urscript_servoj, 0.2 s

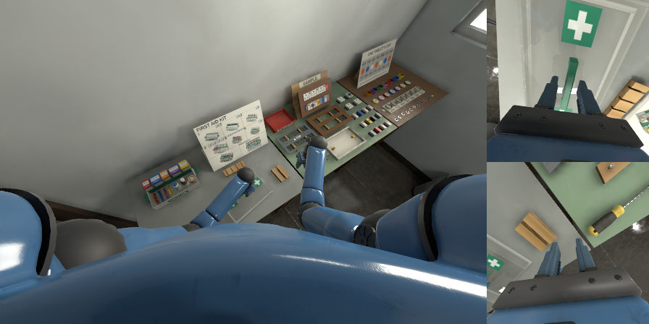R joints 17 11 85 0 -95 161, 492 -340 121, 2 0 -100, 4 -100 0, 32. L joints -39 3 85 0 -88 -12, 370 -20 64, 0 0 -100, 78 63 0, 38. Torso joints 831. Base. Camera 95 -2 938, 47 -1 -88, -3 -100 0
servoj([0.2978, 0.1936, 1.4877, 0.0074, -1.6593, 2.8035]) # right
rq_move(168) # right
servoj([-0.6838, 0.0587, 1.4769, -0.0020, -1.5400, -0.2057]) # left
rq_move(152) # left
set_torso([0.831])
set_base([0.000, 0.000, 0.0000])

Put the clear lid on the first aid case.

servoj([-0.6835, 0.0592, 1.4667, -0.0017, -1.5280, -0.2064]) # left
